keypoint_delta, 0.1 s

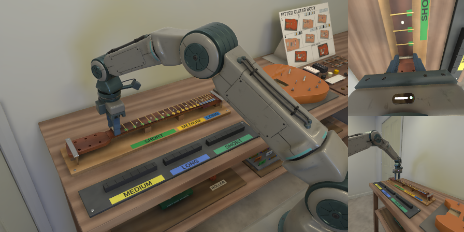R -186 590 732, -1 100 1, 54 1 -84, 38. Base. Camera 650, 2 59 81, 100 -3 0

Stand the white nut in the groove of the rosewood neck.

R500502500505501491495501508 B500500500
